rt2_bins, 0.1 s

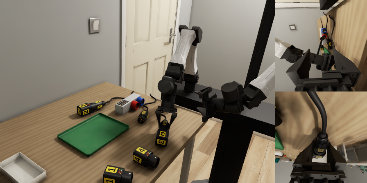R 472 -234 835, 46 17 -87, -41 91 -4, 40. L 346 -142 955, -7 -96 -28, 1 29 -96, 75. Camera 1228 148 1385, -74 -53 -41, -59 80 4

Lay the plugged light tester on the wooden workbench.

0 129 128 125 129 126 128 152 128 128 128 128 128 128 2
